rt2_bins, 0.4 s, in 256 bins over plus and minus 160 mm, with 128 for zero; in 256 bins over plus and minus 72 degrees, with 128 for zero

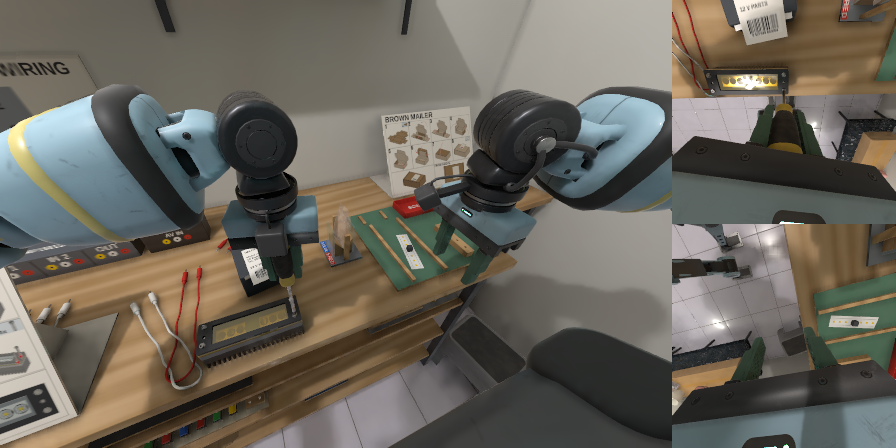R 354 -302 191, 0 0 -100, 100 -1 0, 55. L 434 -38 194, -1 0 -100, -24 -97 0, 29. Base. Head -21 39. Camera 193 -31 473, 72 -28 -63, -36 -93 0

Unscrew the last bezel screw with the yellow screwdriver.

0 128 128 128 128 128 128 127 128 130 129 128 128 219 255 128 128 128 128 128
